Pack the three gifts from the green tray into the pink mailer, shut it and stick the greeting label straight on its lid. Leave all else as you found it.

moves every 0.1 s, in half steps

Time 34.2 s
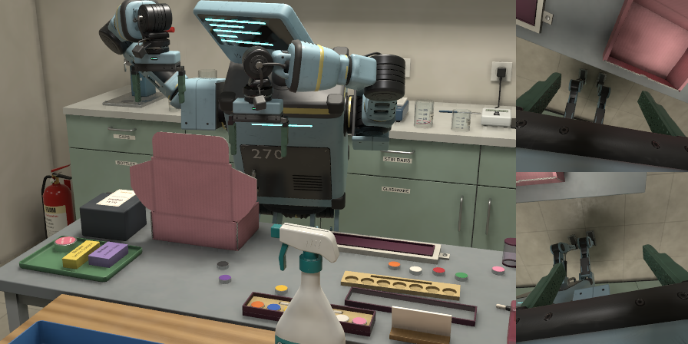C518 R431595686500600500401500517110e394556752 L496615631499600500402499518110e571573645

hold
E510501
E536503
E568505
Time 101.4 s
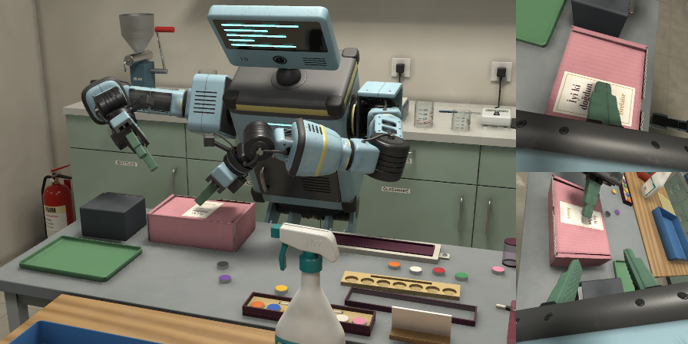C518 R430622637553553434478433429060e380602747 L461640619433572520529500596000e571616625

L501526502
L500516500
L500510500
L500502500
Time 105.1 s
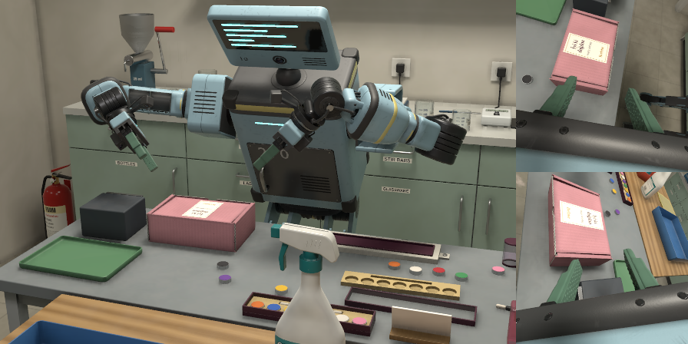C518 R430622637553553434478433429060e380602747 L498615619433572520529500596070e603606627

hold
hold
hold
hold
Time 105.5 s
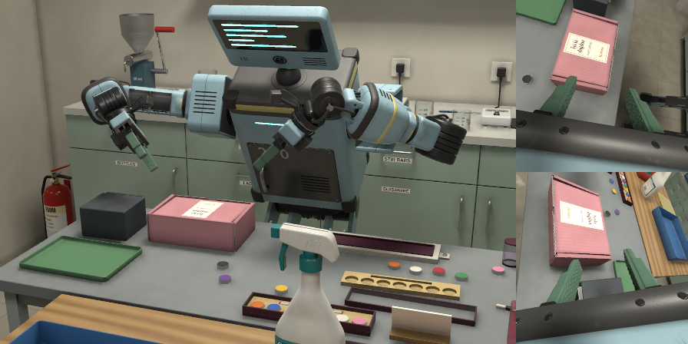C518 R430622637553553434478433429060e380602747 L498615619433572520529500596070e603606627

hold
hold
hold
hold
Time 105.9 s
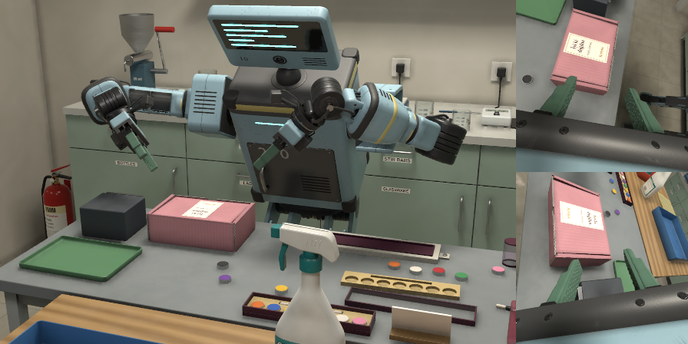C518 R430622637553553434478433429060e380602747 L498615619433572520529500596070e603606627

done
